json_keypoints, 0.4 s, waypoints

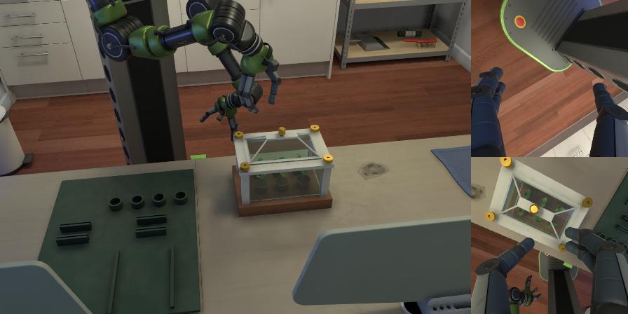R 554 99 1041, 21 0 -98, 8 -100 2, 44, tips 0 -31 145, 12 30 146, -12 30 146. L 78 218 636, -28 -20 -94, -77 -53 34, 126, tips 0 75 145, 12 -74 147, -12 -74 147. Base. Camera 1343 -454 1640, -67 40 -63, 53 85 -3
{"right": {"points": [528.0, 98.9, 1158.3, 551.1, 130.9, 1040.5, 556.0, 66.7, 1041.6], "thumb": [0.0, -31.1, 144.9], "index": [11.5, 30.4, 146.2], "middle": [-11.5, 30.5, 146.1]}, "left": {"points": [111.5, 241.2, 749.1, 21.3, 178.7, 661.4, 134.4, 256.5, 611.3], "thumb": [0.0, 75.2, 145.4], "index": [11.5, -74.1, 146.5], "middle": [-11.5, -74.1, 146.5]}, "base": [0.0, 0.0, 0.000]}

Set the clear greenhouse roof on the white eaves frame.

{"right": {"points": [486.8, 71.0, 1180.2, 509.1, 102.5, 1062.1, 513.9, 38.2, 1063.5], "thumb": [0.0, -31.2, 144.8], "index": [11.5, 30.4, 146.1], "middle": [-11.5, 31.3, 146.0]}, "left": {"points": [111.6, 241.1, 749.2, 21.5, 178.7, 661.3, 134.6, 256.6, 611.4]}}
